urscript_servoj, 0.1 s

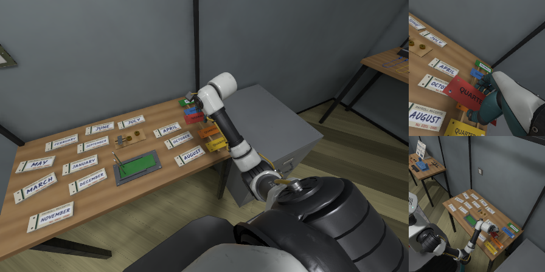R joints 22 25 113 20 -96 20, 506 -344 173, -1 6 -100, 98 -20 -2, 53, tips 15 13 124, 21 82 126, 4 81 125, -13 80 122, -28 78 109. Torso joints 360. Base. Head -34 49. Camera 70 -51 662, 52 -37 -77, -56 -83 1
servoj([0.3858, 0.4358, 1.9643, 0.3483, -1.6707, 0.3546])
rq_move(114)
set_thumb([0.015, 0.013, 0.124])
set_index([0.021, 0.082, 0.126])
set_middle([0.004, 0.081, 0.125])
set_ring([-0.013, 0.080, 0.122])
set_little([-0.028, 0.078, 0.109])
set_torso([0.360])
set_base([0.000, 0.000, 0.0000])
set_head([-0.5985, 0.8487])

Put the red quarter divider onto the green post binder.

servoj([0.3826, 0.4417, 1.9653, 0.3538, -1.6674, 0.3578])
rq_move(153)
set_thumb([0.015, 0.017, 0.124])
set_index([0.021, 0.080, 0.126])
set_middle([0.004, 0.079, 0.126])
set_ring([-0.013, 0.079, 0.122])
set_little([-0.027, 0.078, 0.109])
set_base([0.003, 0.059, 0.0442])
set_head([-0.5974, 0.8485])
